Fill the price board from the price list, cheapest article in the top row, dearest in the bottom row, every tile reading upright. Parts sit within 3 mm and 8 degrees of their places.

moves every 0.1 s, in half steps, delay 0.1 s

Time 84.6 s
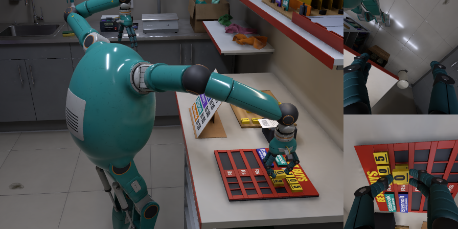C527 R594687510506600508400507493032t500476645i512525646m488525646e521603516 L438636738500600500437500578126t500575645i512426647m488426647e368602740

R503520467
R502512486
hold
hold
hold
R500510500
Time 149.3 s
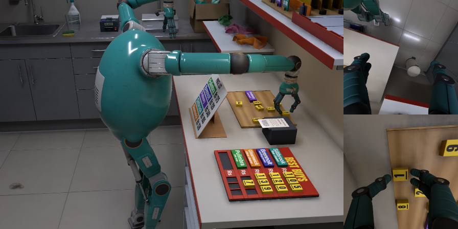C527 R637696644500600500400500492041t500470646i512528647m488528646e569625615 L494636786499600500465500594126t500575645i512426647m488426647e428602811

R500508500t500505500i500495500
R500504500i500495500m500495500
Rt500503499i500498499m500499500
Rt500506498i500496499m500497499
Rt500510497i500494498m500495498
Rm500494498
Ri500493498
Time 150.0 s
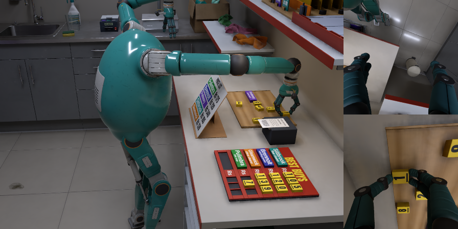C527 R637698644500600500400500492032t500475645i512524646m488524646e569627616 L494636786499600500465500594126t500575645i512426647m488426647e428602811

R500498500m500494499
R500482500
R498462496
R488452477e492458462
R474454452
R458452425502500499500
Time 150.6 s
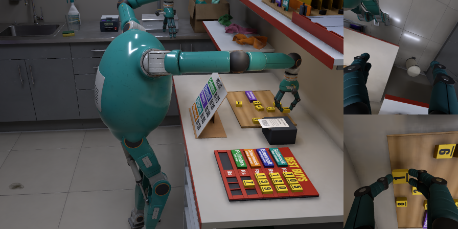C527 R635690641500600500400500492032t500475645i512524646m488524646e569622612 L494636787499600500465500594126t500575645i512426647m488426647e428602811

R448446405
R443446394504500498500
R442452392
R440468389502500499500
R439484385
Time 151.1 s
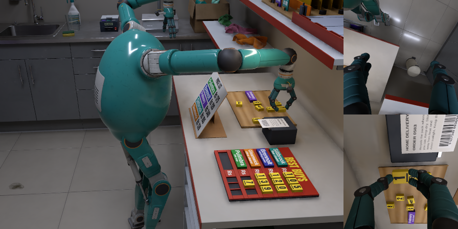C527 R621677615502600502400502492032t500475645i512524646m488524646e555610583 L494636786499600500465500594126t500575645i512426647m488426647e428603811

R438494383503500501500
R436500384
R435502383502500499500
R438504383502500499500
R439510385502500499500
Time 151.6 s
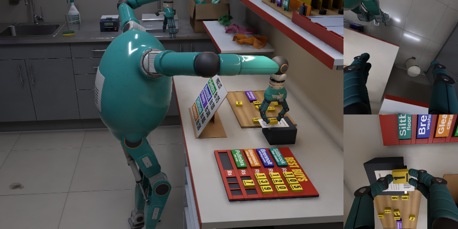C527 R605676586503600504400503492032t500475645i512524646m488524646e533607561 L494636786499600500465500594126t500575645i512426647m488426647e428603811

R439518385502500499500
R439522385
R437524386502500499500
R437526386e443494484
R438526383502500499500e451500486
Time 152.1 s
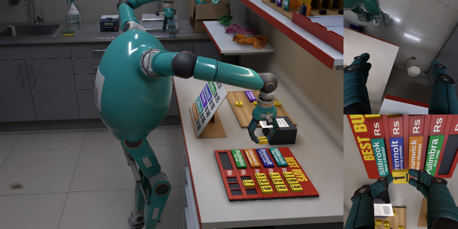C527 R586681552504600506400505492032t500475645i512524646m488524646e513604552 L494636786499600500465500594126t500575645i512426647m488426647e428603811

R440524387504500498500e462502490
R440526389e474502493
R448528405
R461526426500500500500
R473526451500500500500
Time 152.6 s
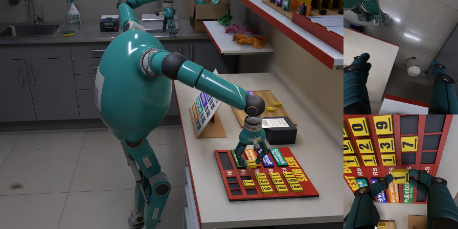C527 R570688523505600508400506492032t500475645i512524646m488524646e504604549 L494636786499600500465500594126t500575645i512426647m488426647e428602811

R486522471
R494512487
hold
hold
R500500500
R500502500
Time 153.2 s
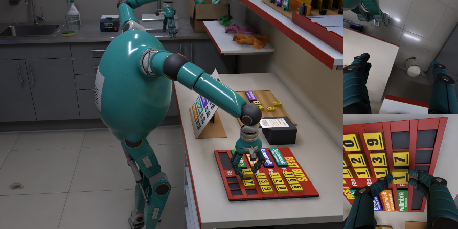C527 R567691518506600508400506492032t500475645i512524646m488524646e505605549 L494636786499600500465500594126t500575645i512426647m488426647e428602811

R499510498501502497500
R499516498
R500516500
R500512500
R497508499
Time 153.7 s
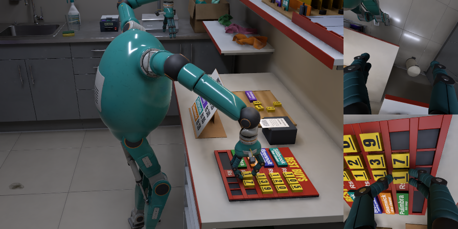C527 R567694518507599508401507493032t500475645i512524646m488524646e506605549 L494636786499600500465500594126t500575645i512426647m488426647e428602811

R496506497498500501500
R498506501491502504500
R502508504485502505500
R504504503488500504500
hold
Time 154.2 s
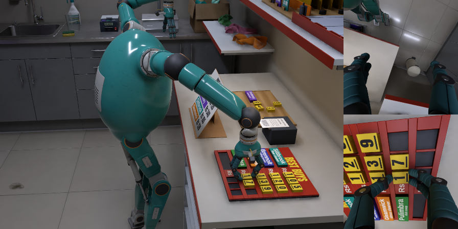C527 R567696518504600501400504493032t500475645i512524646m488524646e506605550 L494636786499600500465500594126t500575645i512426647m488426647e428602811

hold
hold
R499502498t500505499i500497499m500497499
R499504498t500501500i500499500m500499500
R500502500t500498500i500501500m500502500
R500496500t500497500i500503500m500503500
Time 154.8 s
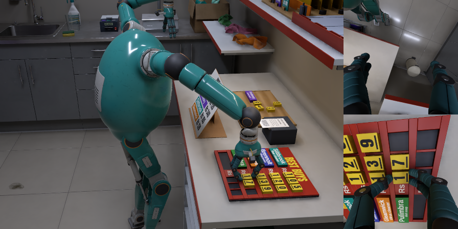C527 R567696518504600500400504493033t500474646i512525646m488525647e506605550 L494636786499600500465500594126t500575645i512426647m488426647e428602811

R499482498t500497500i500503500m500503500
R500470504501498502500
R508466530498482501500
R516468559498464501500
R524472589500446500500
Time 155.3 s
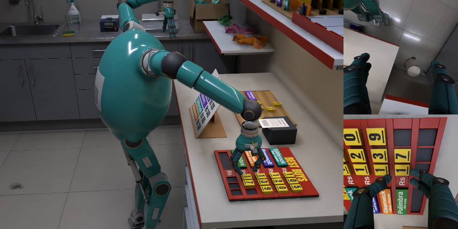C527 R568690522503600500401503484039t500471646i512528647m488528647e504604550 L494636786499600500465500594126t500575645i512426647m488426647e428602811

R528476611500434500500e493502499
R533478624501430502500e504506500
R534478626500428500500
R534480626500426500500
R533482629500426500500
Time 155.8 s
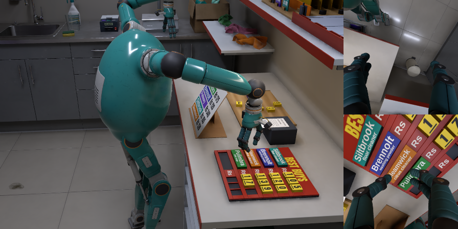C527 R576685550502600501425503434039t500471646i512528647m488528647e503603550 L494636786499600500465500594126t500575645i512426647m488426647e428603811

R533482629501428502500
R534482626498428501500
R534482626498428501500
R534482626500428500500
R534486626500426500500
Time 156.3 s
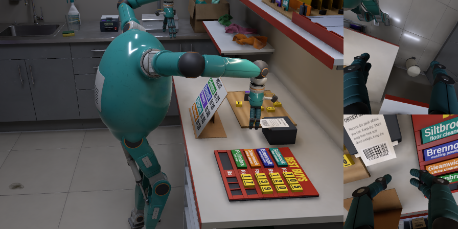C527 R586679588500600501491501400039t500471646i512528647m488528647e519605554 L494636786499600500465500594126t500575645i512426647m488426647e428602811

R534492626500426500500e586504551
R533502629500428500500
R534508628500428500500
R534520626500428500500
R534522626499428498500
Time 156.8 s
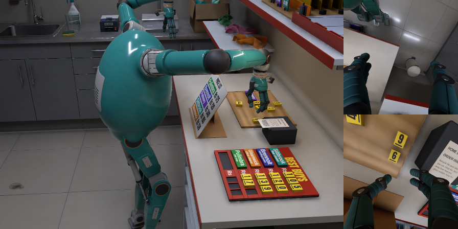C527 R595679623499600500557501418039t500471646i512528647m488528647e542607568 L494636786499600500465500594126t500575645i512426647m488426647e428602811

R534524626499428498500
R534524626502428499500e567518599
R533524624502428499500
R532522623501428497500
R526526606501438497500
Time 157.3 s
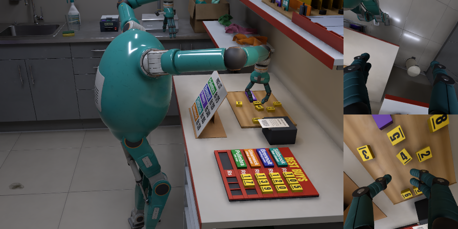C527 R605686657499600500596501473039t500471646i512528647m488528647e562612594 L494636786499600500465500594126t500575645i512426647m488426647e428602811

R521524583501450497500
R516522555499464498500
R509520531500478500500
R504512513502490499500
hold
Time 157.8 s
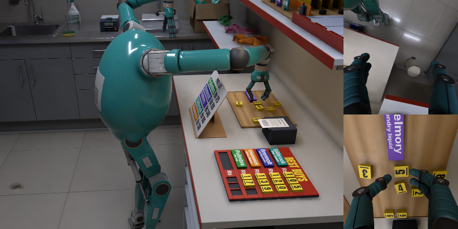C527 R609692674499600499600501509039t500471646i512528647m488528647e569619613 L494636786499600500465500594126t500575645i512426647m488426647e428602811

hold
hold
R500510500
R502522499
R503526501
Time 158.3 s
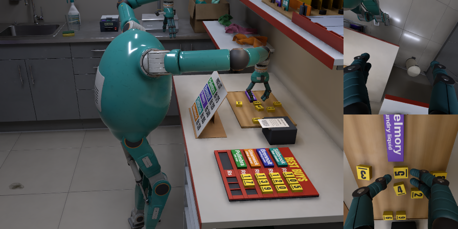C527 R609693674500600500600500509039t500471646i512528647m488528647e569620614 L494636786499600500465500594126t500575645i512426647m488426647e428602811

R501522502t500505500i500496500m500496500
R500516500i500495500m500495500
R499508498t500506500i500495500m500495500
R500504500t500501500i500499500m500499500
Rt500504498i500498499m500498499
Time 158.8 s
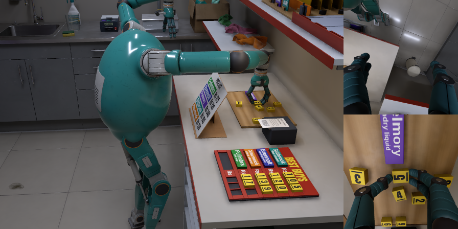C527 R609698674500600500600500509033t500475646i512525647m488525647e569622614 L494636786499600500465500594126t500575645i512426647m488426647e428602811

R500502500t500507497i500495498m500495498
Rt500510497i500493498m500493498
hold
hold
R500480500t500508498
R500462496500502500500
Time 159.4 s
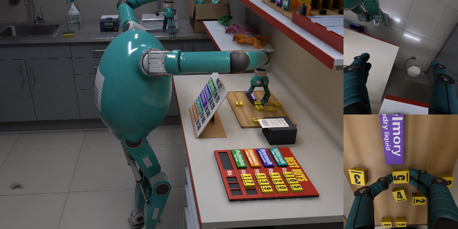C527 R609698674500600500600500509032t500476645i512525646m488525646e569622614 L494636786499600500465500594126t500575645i512426647m488426647e428602811

R494454474500514500500
R488460448498530501500
R482462419499546503500e479464426
R476468398499556503500e468464409
R474472384499560503500e457472401
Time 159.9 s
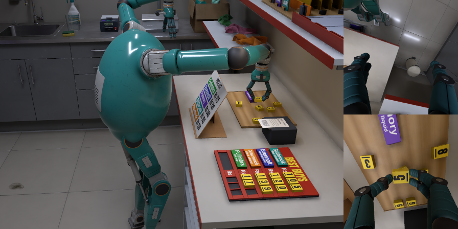C527 R606687661500600500599500483032t500476645i512524646m488525646e566615604 L494636786499600500465500594126t500575645i512426647m488426647e428602811

R474472381499562503500e448474403
R471476378500562504500
R472478380500562504500
R475476381499562503500
R473478382499562503500
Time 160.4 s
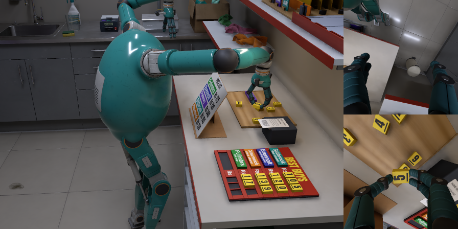C527 R599679628498600500573502431032t500476645i512524646m488525646e551609577 L494636786499600500465500594126t500575645i512426647m488426647e428603811

R472482380500560504500
R473488377500560504500
R474496379501562502500
R474504379501562502500
R473510377501562502500
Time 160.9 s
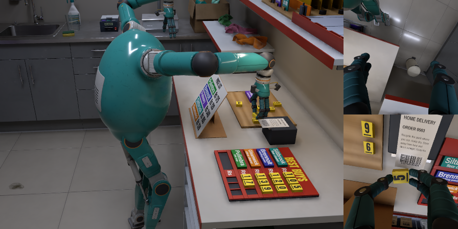C527 R591676596497600503522504403032t500476645i512524646m488525646e531606560 L494636786499600500465500594126t500575645i512426647m488426647e428603811

R474514379501562502500
R474516379501560502500
R474516379501560502500
R472516380501562502500e457500486
R472516380501562502500
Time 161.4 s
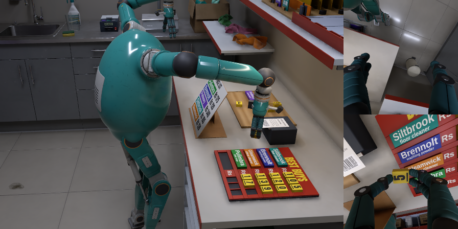C527 R583680562497600506465505407032t500476645i512524646m488525646e514604552 L494636786499600500465500594126t500575645i512426647m488426647e428603811

R474516379503562501500
R473518377503562501500
R474516379502560499500
R473516382500560500500
R473518382500562500500
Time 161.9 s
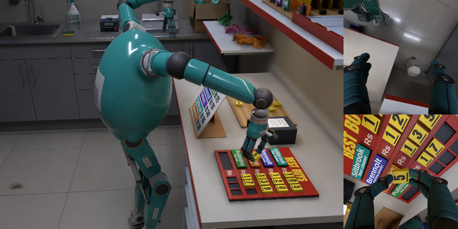C527 R576684533501600509422506437032t500476645i512524646m488525646e508604551 L494636786499600500465500594126t500575645i512426647m488426647e428603811

R474520384502560499500
R477522400502552499500
R482522419500542500500
R489522445498530501500
R494520470497518499500
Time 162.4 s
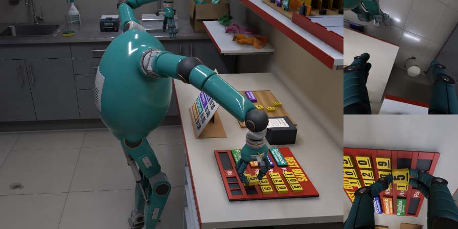C527 R569689504506599509402507483032t500476645i512524646m488525646e518609552 L494636786499600500465500594126t500575645i512426647m488426647e428603811

R497512486499510498500
hold
hold
hold
R500510500
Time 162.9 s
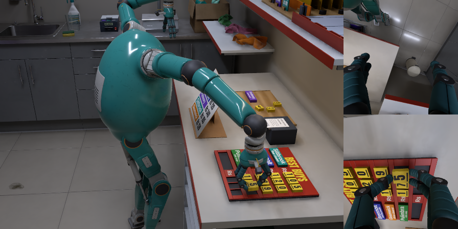C527 R568691500507599507401508492032t500476645i512524646m488525646e521612553 L494636786499600500465500594126t500575645i512426647m488426647e428603811

R498518501498502501500
R498518501
R500512500
R499508498
R498506496498500501500
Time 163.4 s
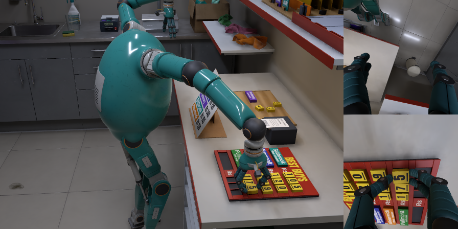C527 R568695500507600507401507493032t500476645i512524646m488525646e522613553 L494636786499600500465500594126t500575645i512426647m488426647e428603811

R497506499491500504500
R502506504486502507500
R501504502489502505500
R500502500
hold
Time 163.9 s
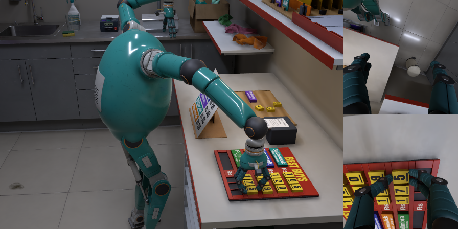C527 R568696500503600499400503494032t500476645i512524646m488524646e520611553 L494636786499600500465500594126t500575645i512426647m488426647e428603811

hold
Rt500504499i500497499m500497499
R500502500t500499500i500499500m500499500
Rt500498500i500502500m500502500
R500496500t500498500i500503500m500503500
R500484500t500498500
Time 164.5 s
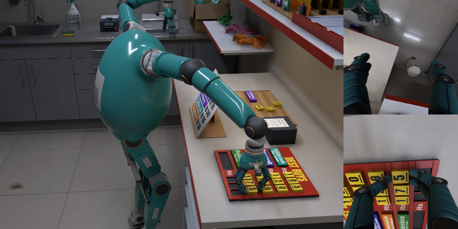C527 R568696500503600499400503494035t500473646i512525646m488525646e520611553 L494636786499600500465500594126t500575645i512426647m488426647e428603811

R502470504t500499500
R505466529t500498500i500501500
R509468558
R518472590i500501500
R521478610498498501500
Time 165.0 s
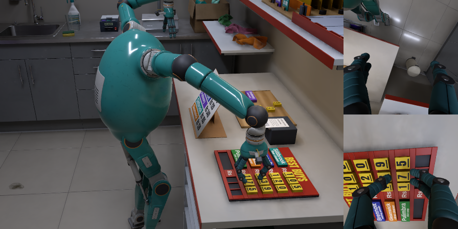C527 R570689509503600499400503494039t500471646i512527646m488527646e513606551 L494636786499600500465500594126t500575645i512426647m488426647e428603811

R522482621m500501500
R522484625501500502500
R523486627
R523486627
R522486625
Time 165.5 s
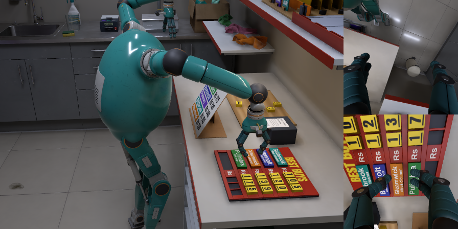C527 R576685539502600498400502493040t500471646i512528646m488528646e505601551 L494636786499600500465500594126t500575645i512426647m488426647e428603811

R522486625
R522486625
R522486625
R522486625
R523486627501500502500
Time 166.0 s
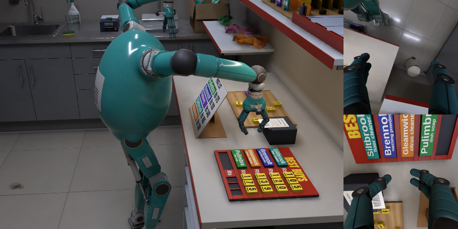C527 R582681576502600499400502493040t500471646i512528646m488528646e512602552 L494636786499600500465500594126t500575645i512426647m488426647e428603811

R523490627
R523496627
R524502624
R524508624503500501500e585522550
R522512625e587520562
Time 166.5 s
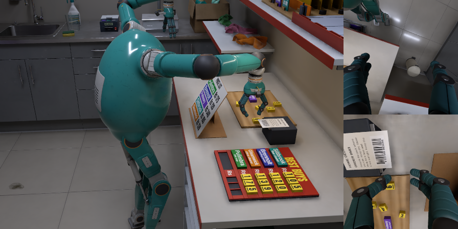C527 R589680611501600499400501493040t500471646i512528646m488528646e532609560 L494636786499600500465500594126t500575645i512426647m488426647e428603811

R522512625e584522570
R522514625e581526578
R524514624e575522588
R522516625
R523512627500500500500
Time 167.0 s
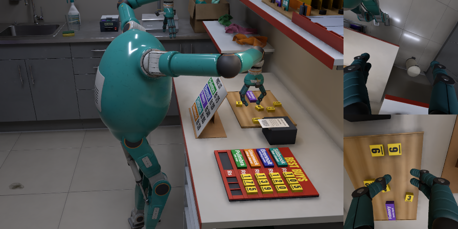C527 R595683645501600499400501493040t500471646i512528646m488528646e555615580 L494636786499600500465500594126t500575645i512426647m488426647e428602811

R522514625501500502500
R524512624
R525512626
R523514623
R517516606
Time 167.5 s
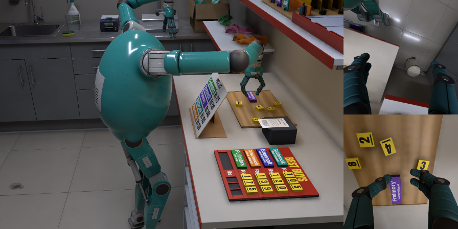C527 R602687680500600499400500493040t500471646i512528646m488528646e568621610 L494636786499600500465500594126t500575645i512426647m488426647e428602811

R514518582
R511520555502500499500
R507518532
R503512514
hold
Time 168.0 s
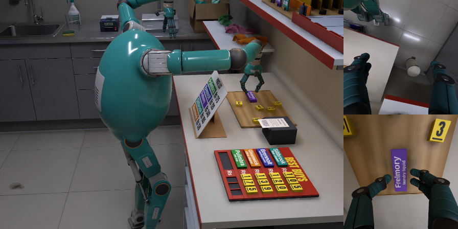C527 R605691696500600500400500493040t500471646i512528646m488528646e570625631 L494636786499600500465500594126t500575645i512426647m488426647e428602811

hold
hold
R502512499
R504524500500502500500
R503528501
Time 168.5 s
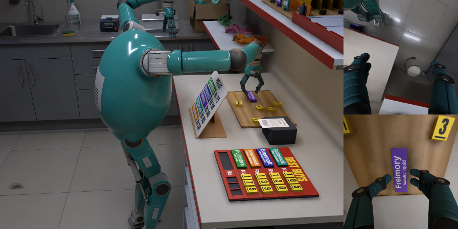C527 R605693697500600500400500493040t500471646i512528646m488528646e570626632 L494636786499600500465500594126t500575645i512426647m488426647e428602811

R501522502t500504500i500496500m500497500
R500516500t500505500m500496500
R500510500t500505500i500496500m500496500
Rt500505500i500496500m500496500
Rt500501499i500500501m500501500
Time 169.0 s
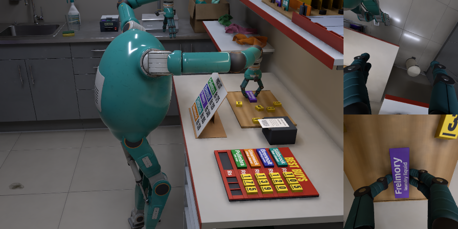C527 R605698697500600500400500494034t500474646i512525646m488525646e570629632 L494636786499600500465500594126t500575645i512426647m488426647e428602811

Rt500504499i500498500m500498500
Rt500507498i500495499m500495499
Rt500509498i500493498m500493499
hold
R500496500t500509498i500492498m500493499
R500480500m500493498
R500462496t500509497
R501456475
R501458448
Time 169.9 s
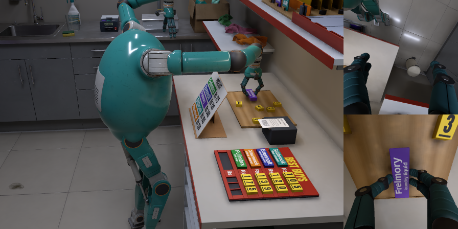C527 R606694696500600500400500494031t500476646i512525647m488524647e570627632 L494636786499600500465500594126t500575645i512426647m488426647e428602811

R503462416502500499500
R503466394
R500474382
R494478380499498498500e474474393
R491480377e465472393
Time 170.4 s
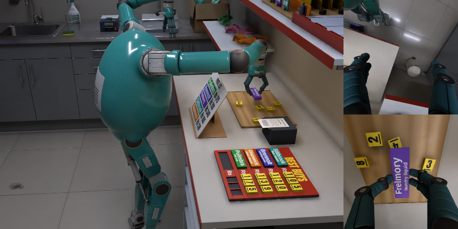C527 R606685673501600501400501494031t500476645i512525647m488525646e568621609 L494636786499600500465500594126t500575645i512426647m488426647e428602811

R488478377
R483480377500500500500
R479478381
R475480381500500500500
R471482383
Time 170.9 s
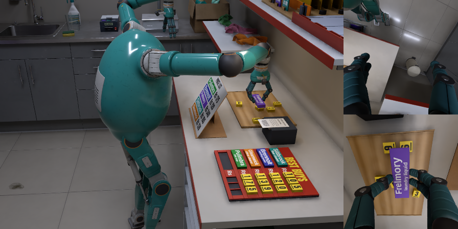C527 R602679640503600501400503493031t500476645i512525647m488525646e555614580 L494636786499600500465500594126t500575645i512426647m488426647e428603811

R466488381500500500500
R462494383501500497500
R457500385
R452506385500498500500
R449514387
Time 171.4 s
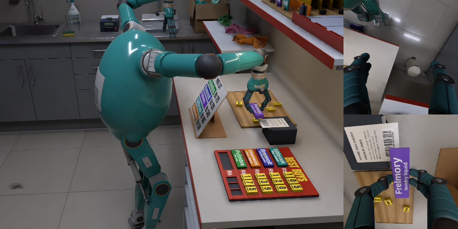C527 R593676611505600502400505493031t500476645i512525647m488525646e532608560 L494636786499600500465500594126t500575645i512426647m488426647e428603811

R446520391500500500500
R440522393
R438522397499500498500e408476481
R434522399
R431522400502500499500
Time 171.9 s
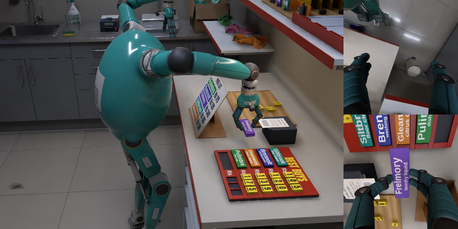C527 R576681578505600502400505493031t500476645i512525647m488525646e507600552 L494636786499600500465500594126t500575645i512426647m488426647e428603811

R426524400502500499500
R427524407e426486503
R437524422499498498500e441494502
R451526442
R465524461500500500500
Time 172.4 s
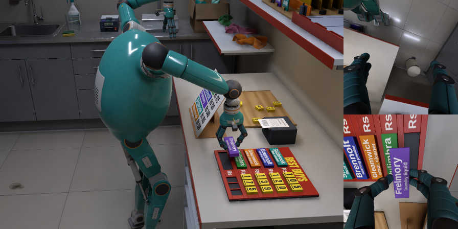C527 R558687555507600503401507492031t500476645i512525647m488525646e486596551 L494636786499600500465500594126t500575645i512426647m488426647e428603811

R480522477
R492512488
hold
hold
hold
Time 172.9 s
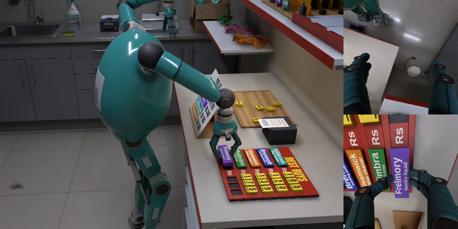C527 R552692547507600503401507492031t500476645i512525647m488525646e484595552 L494636786499600500465500594126t500575645i512426647m488426647e428602811

R503502501502500499500
R505506502504502498500
R504512503
R500514500
R499514498
R500510500
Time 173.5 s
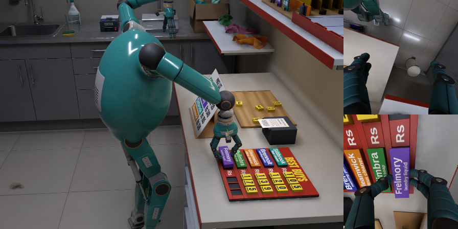C527 R552694547508600505401508493031t500476645i512525647m488525646e485596551 L494636786499600500465500594126t500575645i512426647m488426647e428602811

R499508498
R496506497498500501500
R499504498496500504500
R503506501493500508500
hold
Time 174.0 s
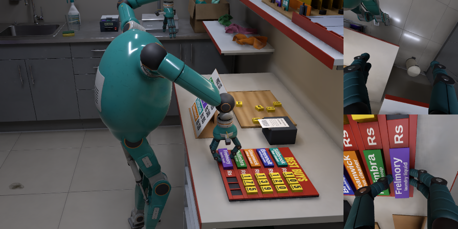C527 R552696547507600504401507493031t500476645i512525647m488525646e487596551 L494636786499600500465500594126t500575645i512426647m488426647e428602811

hold
hold
R500502500t500506499i500494499m500495499
Rt500502500i500498500m500498500
Rt500499500i500501500m500501500
R500498500t500498500i500503500m500502500
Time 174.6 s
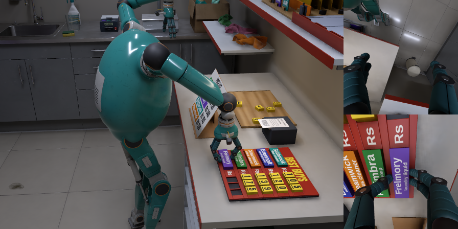C527 R552696547504600501400504493032t500475646i512524647m488525647e488596551 L494636786499600500465500594126t500575645i512426647m488426647e428602811

R499484498t500497499i500504500m500504500
R503470501t500501500i500501500m500500499
R517466521501502502500t500501500i500499500m500499500
R535468543t500501500e517506498
R555472566498502501500e536512496
